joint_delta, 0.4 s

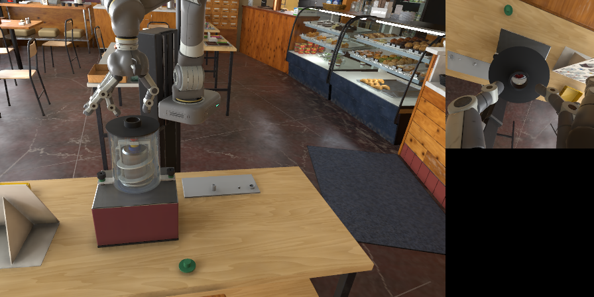R joints 45 16 -46 93 -15 90 13, 122 -510 429, 0 -1 -100, -67 -74 1, 64, tips 0 -45 176, 30 125 157, 0 42 178, -30 118 163. Torso joints 772. Base. Camera 691 -1268 787, -30 83 -47, 93 36 6

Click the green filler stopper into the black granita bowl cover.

R500501502481490523490483t500511500i500500500m500490501r500506494 B500500500
